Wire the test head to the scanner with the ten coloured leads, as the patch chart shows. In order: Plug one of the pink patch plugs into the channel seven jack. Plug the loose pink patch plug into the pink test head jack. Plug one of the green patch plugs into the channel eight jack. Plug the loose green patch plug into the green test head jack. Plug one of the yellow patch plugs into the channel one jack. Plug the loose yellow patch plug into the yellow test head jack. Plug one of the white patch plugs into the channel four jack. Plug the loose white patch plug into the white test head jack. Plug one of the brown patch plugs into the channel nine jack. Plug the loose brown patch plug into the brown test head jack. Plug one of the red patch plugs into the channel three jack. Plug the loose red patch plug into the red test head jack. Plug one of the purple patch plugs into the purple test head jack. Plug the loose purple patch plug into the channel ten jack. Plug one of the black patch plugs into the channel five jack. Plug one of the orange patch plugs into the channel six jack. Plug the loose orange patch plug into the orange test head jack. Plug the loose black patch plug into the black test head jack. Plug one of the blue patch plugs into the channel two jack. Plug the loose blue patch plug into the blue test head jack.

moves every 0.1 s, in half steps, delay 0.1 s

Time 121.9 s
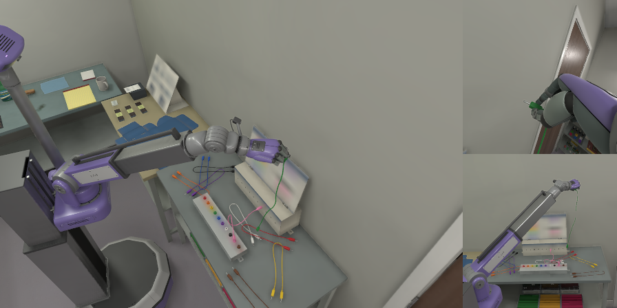C545 R537683429563575522575449458000t516538622i516560622m507533570r492529564l483531556e463673434

hold
hold
hold
hold
hold
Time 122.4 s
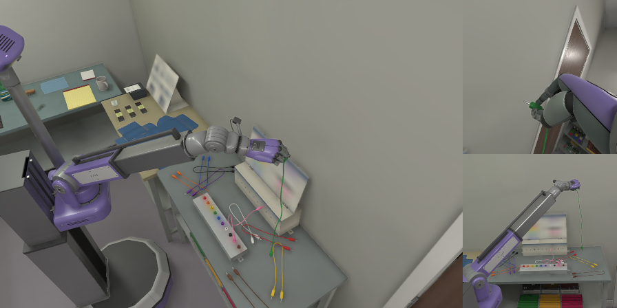C545 R537683429563575522575449458000t515538622i516560622m507533570r492529564l483531556e463673434

hold
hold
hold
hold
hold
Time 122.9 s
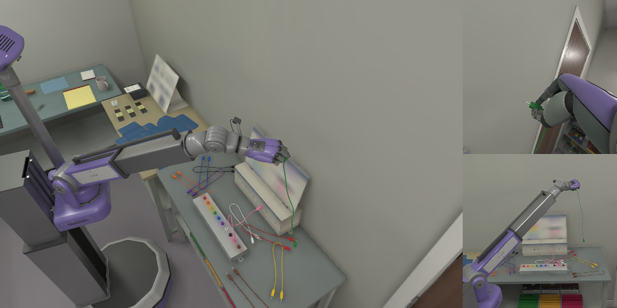C545 R537683429563575522575449458000t515538622i516560622m507533570r492529564l483531556e463673434

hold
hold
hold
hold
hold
